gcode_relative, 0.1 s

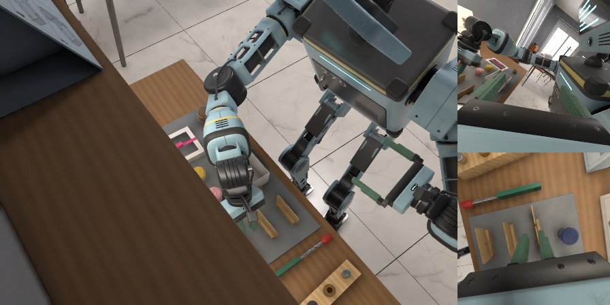R 604 73 88, 4 36 -93, 99 -15 -1, 20. L 354 219 310, -1 -100 -7, -94 -2 34, 110. Camera 1011 357 1232, -40 -36 -84, -70 71 3

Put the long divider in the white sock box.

T1 G91 G1 X2.7 Y4.1 Z-11.1
